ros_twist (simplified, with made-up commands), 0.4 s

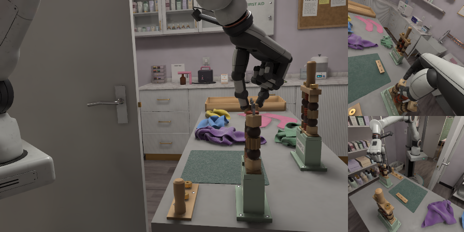R 564 -485 1064, 4 13 -99, 96 -29 0, 13, tips 21 43 176, 22 90 178, 9 64 89, -15 61 79, -31 60 72. Base. Camera -71 -904 1187, 65 74 -20, 74 -67 -5

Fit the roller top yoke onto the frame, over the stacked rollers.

twist: {linear: {x: 0.099, y: 0.064, z: 0.108}, angular: {x: -0.05, y: 0.04, z: -0.28}}
gripper: {position: 0.025}
thumb: {thumb_x: 0.000, thumb_y: -0.021, thumb_z: 0.000}
index: {index_x: -0.001, index_y: 0.019, index_z: 0.000}
middle: {middle_x: -0.001, middle_y: -0.002, middle_z: 0.028}
ring: {ring_x: 0.002, ring_y: -0.010, ring_z: 0.019}
little: {little_x: -0.001, little_y: -0.007, little_z: 0.019}
cmd_vel: {linear: {x: 0.000, y: 0.000}, angular: {z: 0.000}}
